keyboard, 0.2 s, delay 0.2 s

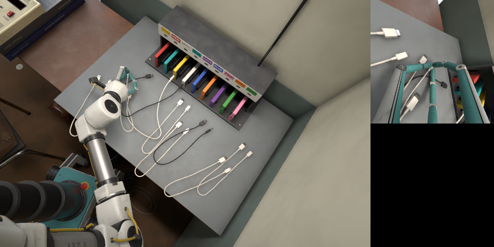R -165 828 471, 9 60 80, 89 -40 20, 3, tips 0 -7 199, 6 3 198, -8 6 199. Base. Camera 841, 8 95 31, 100 -8 0

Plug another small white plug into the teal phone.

> d1 r3 x3 middle 0 -1 0
